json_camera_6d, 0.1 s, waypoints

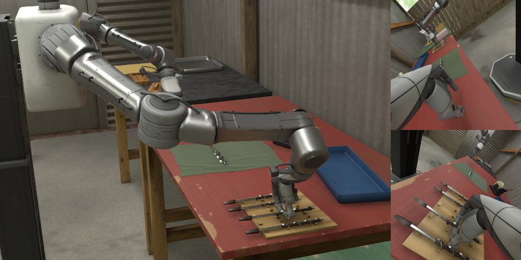R 226 216 1449, 5 96 27, -27 -25 93, 2, tips 17 36 122, 19 61 123, 7 47 74, -11 43 66. L -95 -53 2149, 4 95 31, -36 -27 89, 26, tips 14 -22 134, 17 -80 135, 7 -47 80, -10 -43 72. Base. Camera 680, -4 -95 -31
{"right": {"position": [0.226, 0.216, 1.449], "rotation": [-0.963, 0.114, -0.244, -0.265, -0.247, 0.932], "gripper": 0.002, "thumb": [0.017, 0.036, 0.122], "index": [0.019, 0.061, 0.123], "middle": [0.007, 0.047, 0.074], "ring": [-0.011, 0.043, 0.066]}, "left": {"position": [-0.095, -0.053, 2.149], "rotation": [-0.934, 0.143, -0.328, -0.356, -0.273, 0.894], "gripper": 0.026, "thumb": [0.014, -0.022, 0.134], "index": [0.017, -0.080, 0.135], "middle": [0.007, -0.047, 0.080], "ring": [-0.010, -0.043, 0.072]}, "base": [0.000, 0.000, 0.000]}

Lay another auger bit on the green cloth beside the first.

{"right": {"position": [0.226, 0.181, 1.438], "rotation": [-0.963, 0.115, -0.244, -0.266, -0.249, 0.931], "gripper": 0.000, "thumb": [0.019, 0.055, 0.114], "index": [0.023, 0.043, 0.112], "middle": [0.007, 0.047, 0.069], "ring": [-0.011, 0.045, 0.062]}, "left": {"position": [-0.095, -0.053, 2.149], "rotation": [-0.934, 0.143, -0.328, -0.356, -0.272, 0.894], "gripper": 0.026, "thumb": [0.014, -0.022, 0.134], "index": [0.017, -0.080, 0.135], "middle": [0.006, -0.048, 0.080], "ring": [-0.010, -0.043, 0.072]}, "base": [0.000, 0.000, 0.000]}
